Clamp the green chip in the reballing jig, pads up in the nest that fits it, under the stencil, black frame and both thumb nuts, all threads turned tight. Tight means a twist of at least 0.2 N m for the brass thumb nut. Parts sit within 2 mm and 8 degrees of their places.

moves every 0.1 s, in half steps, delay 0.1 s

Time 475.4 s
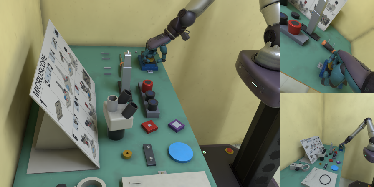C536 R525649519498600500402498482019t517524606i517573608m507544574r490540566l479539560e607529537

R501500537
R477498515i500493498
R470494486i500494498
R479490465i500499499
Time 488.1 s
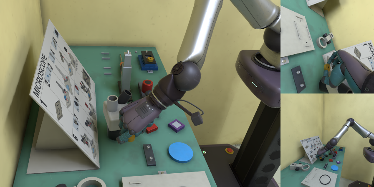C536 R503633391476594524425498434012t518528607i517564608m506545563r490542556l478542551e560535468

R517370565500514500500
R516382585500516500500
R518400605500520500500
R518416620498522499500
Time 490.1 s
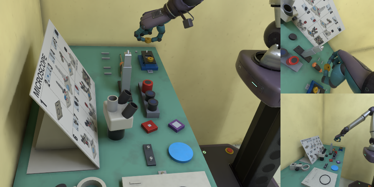C536 R515612493494594532401498487012t518528607i517564608m506545563r490542556l478542551e611505498

R516552639500520500500e485518547
R515556638500520500500e479524558
R514560635500520500500e476532571
R514566632502520501500e477540582
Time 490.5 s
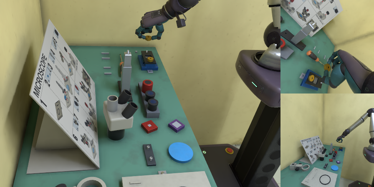C536 R517620515498594533400498498012t517528607i517565608m506545563r490543555l478542551e608508506

R515574625502518501500e478552598
R513582618500518503500
R510582598499514502500
R508580576499512502500
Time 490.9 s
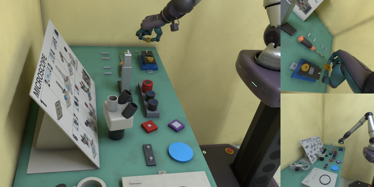C536 R519633534500595533400498508012t517528607i517565608m506545563r490543555l478542551e604517522

R505568548
R504554527
R503534513
R502516504
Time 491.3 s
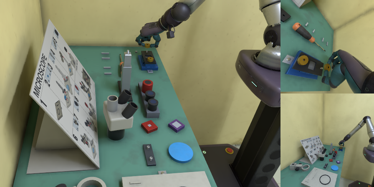C536 R519643541501595532401498511012t517528607i517565608m506545563r490543555l478542551e602525531

hold
hold
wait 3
R503498497
R504498495
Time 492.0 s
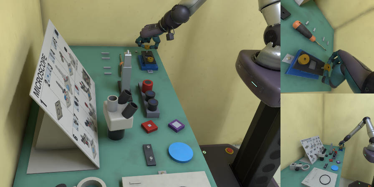C536 R519644541501595533401497511012t517528607i517565608m506545563r490543555l478542551e602526532

hold
hold
hold
R503502500e502508510
R503506500499502502500
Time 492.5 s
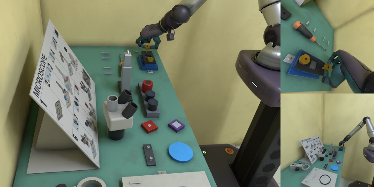C536 R519644541501595533401497511012t517528607i517565608m506545563r490543555l478542551e602526532

hold
R503506500
R501506498
R501506498
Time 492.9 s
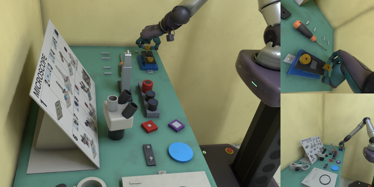C536 R520645541501595532401497512012t517528607i517565608m506545563r490543555l478542551e602528534

R500508500
R500508500
hold
R501504498500508500500
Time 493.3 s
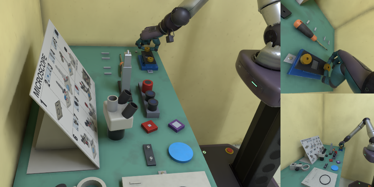C536 R519646541501595532401497512012t517528607i517565608m506545563r490543555l478542551e602529536

R500502500500546500500t500507497i502491496e464502484
R500500500500584500500
R500500500500582500500
R501500498
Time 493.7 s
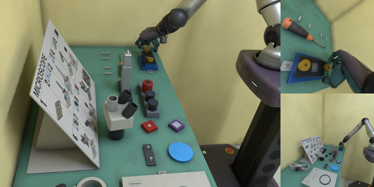C536 R519647541510595530409497542012t516528607i518564608m506545563r490543555l478542551e595529532

hold
hold
hold
hold
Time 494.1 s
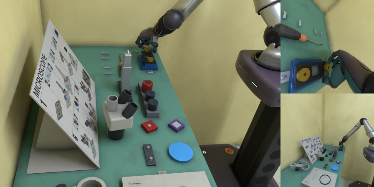C536 R520647541513595529414497551012t516528607i518565608m506545563r490543555l478542551e592530531

Rt501503498i501496498
Rt500499500i500499500
Rt500498500i500502500
Rt499495501i499504500
Rt499495501i499504500
Rt500498500i500504500m500500501r500500501
Rt501500499i500502500m500499505r500499502l500499501
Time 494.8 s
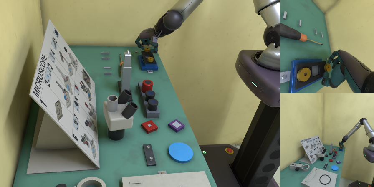C536 R520647540514595529414497551019t515523608i517569608m506545563r490543556l478542551e592530531

Rm500498507r500498506l501498505
Rm500499507r500499504l500498504
Rm500500506r500499506l501498506
R504500501482500509500r500499504
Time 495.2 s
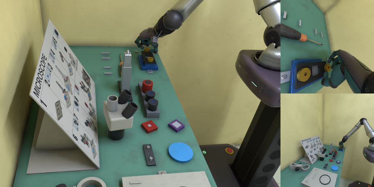C536 R520647541514595529414497551018t516523607i518570608m506543571r490541561l478539556e592530531

R505504504453500526500m500501503r500499505l501500504e572510551
R510504503442502533500r500500502l500500502
R516502500455502528500r500500501
R521500496475500515500
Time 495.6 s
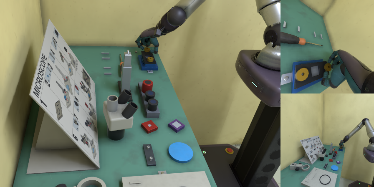C536 R520648540501600505415498552019t516523607i518570608m506544574r490540566l479539559e603531538

R526500503
R531500507i499499499
R537500505
R527500509t501500500
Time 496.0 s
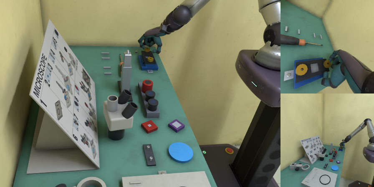C536 R524648541498600501414498552021t516523607i516574609m506544574r490540566l479539559e608531540

R499498520i501495499e503504503
R470498530i501494498
R447498534
R451498519i499500500
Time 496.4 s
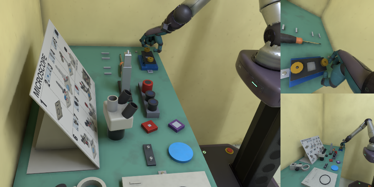C536 R521648545498600501414498552018t517523607i517568607m506544574r490540566l479539559e607531540

R473498496i500501501
R492498475i500502501
R492498462
R480498461t503501499
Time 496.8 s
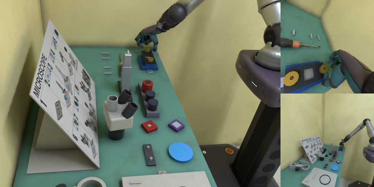C536 R518648544498600501414498552019t514523607i517570608m506544574r490540566l479539559e604532539

R463498470e471510497
R467498471t506502499
R490498468t506505498
R526500467
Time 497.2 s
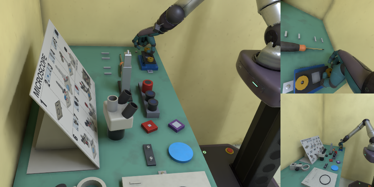C536 R514648539498600501414498551019t519523607i517570608m506544574r490540566l479539559e600533538

R555500464t500503499
R553498479t498500500
R529498503t498499501
R511498524
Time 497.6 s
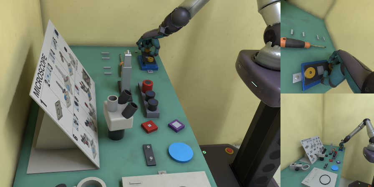C536 R521648535498600501414498551018t518525606i517571608m506544574r490540566l479539559e604531538

R511500537t499499500e515502507
R525500539i499498500
R541500528i499497499
R534500522
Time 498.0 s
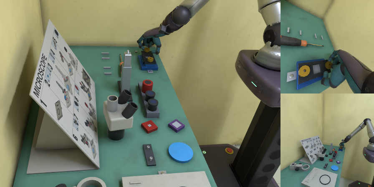C536 R524648541498600501414498552020t517524606i516575609m506544574r490540566l479539559e607530539

R505500525i500493498
R472498531i500493498
R447498534e463510495
R451498519i500501500
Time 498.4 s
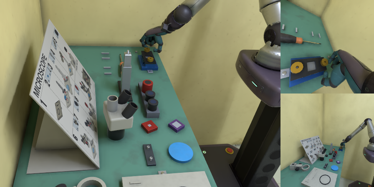C536 R521648545498600501414498552017t517524606i517568607m506544574r490540566l479539559e606531539

R473500496
R492498475
R491498460
R479498460
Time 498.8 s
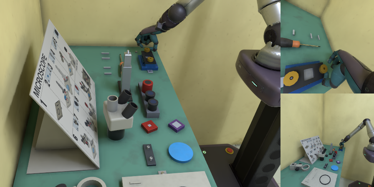C536 R518648544499600501414498552018t513523606i517569607m506544574r490540566l479539559e603531538

R463498470t505500500
R467498474t507502500
R488498470
R526500467t502505498e513496500
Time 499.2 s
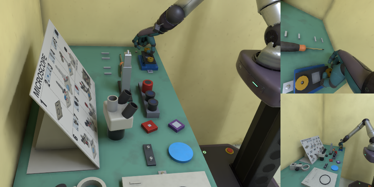C536 R514648539498600501414498551019t519523607i517570607m506544574r490540566l479539559e599532537

R556500463t500503499e532492505
R555500480t498500500
R530500504
R511500524
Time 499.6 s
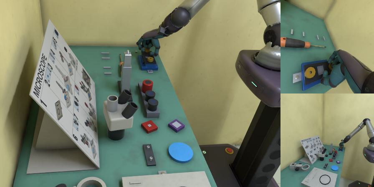C536 R521648535498600501414498551018t518525607i517571608m506544574r490540566l479539559e604531538

R511500537t499499500
R525498539
R540500530
R534500525i499495500
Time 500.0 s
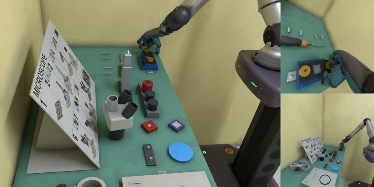C536 R523648540498600501414498551021t517524607i517575608m506544574r490540566l479539559e606530538

R507500526i500493499e508504506
R472498531i500493499e483508502
R445498533
R449498518i500501500
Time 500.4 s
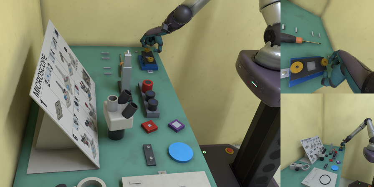C536 R521648545498600501414498552017t517523607i517568608m506544574r490540566l479539559e605530538

R474498494
R493498474
R492498462i500501500
R479498462t503501499
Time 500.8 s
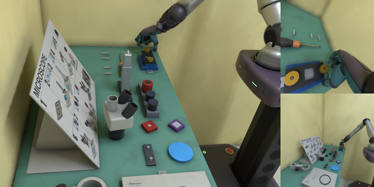C536 R518648544498600501414498552019t513523607i517570608m506544574r490540566l479539559e602531537

R464498471t505501499
R467498471t507502499
R488498467t507505498e491502498
R525500466t502505497
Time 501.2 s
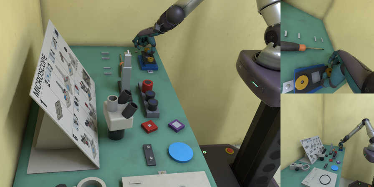C536 R514648539498600501414498551019t519523607i517570608m506544574r490540566l479539559e599531536

R555500464t500503499
R553500479t498500500
R529500503t498499501
R511500524
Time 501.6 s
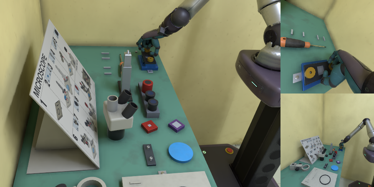C536 R521648535498600501414498551018t518525606i517571608m506544574r490540566l479539559e603530537

R513500538
R525498539t499499500
R540498530e535498510
R543500514i499495499
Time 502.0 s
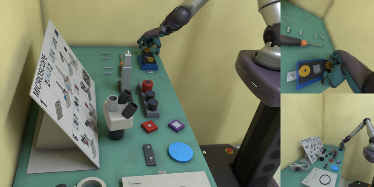C536 R523648540498600501414498551021t517524606i517575609m506544574r490540566l479539559e605529537

Ri500493498
Ri501492498
R505500494
Ri500495498
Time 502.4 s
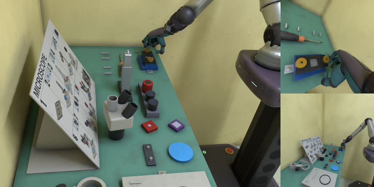C536 R527648541498600501415498552019t517523606i517570608m506544574r490540566l479539559e609529538

Ri500496498
hold
hold
R489498507i500498499
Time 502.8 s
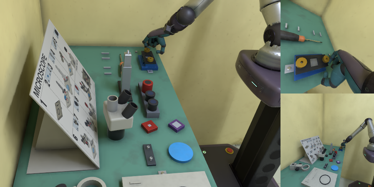C536 R527648541498600501415498552018t517523606i517569607m506544574r490540566l479539559e609529539

R472496521
R469496526
R476496520i499500500
Ri499502501
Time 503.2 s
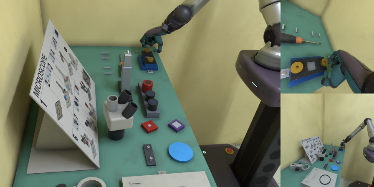C536 R523648544498600501414498552017t517523606i517567606m506544574r490540566l479539559e606530537

R497498503i499503501
hold
Ri500501500
hold
hold
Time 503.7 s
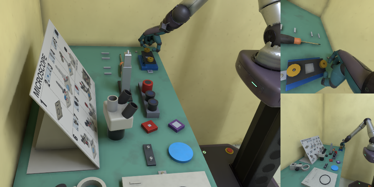C536 R522648545498600501414498552018t517523606i517570607m506544574r490540566l479539559e605530537

R486498504
R464498512
R463498504
R482500488
R495498471e494504501
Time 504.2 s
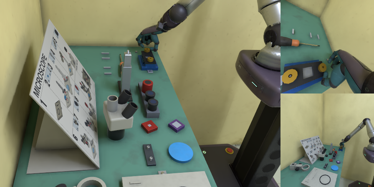C536 R518648546498600501414498552019t516523606i517570607m506544574r490540566l479539559e602530536

R490498458t502501500e492504501
R476498463e481508498
R461498471t505501500
R471498469t507502499
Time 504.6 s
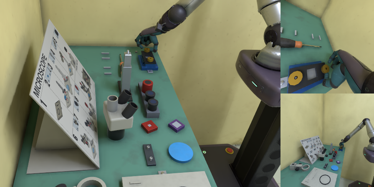C536 R518648542498600501414498552021t512521608i517570607m506544574r490540566l479539559e600531536

R494500467t508505498
R530502465t503506497
R559500465t500502499
R549498483t498500500
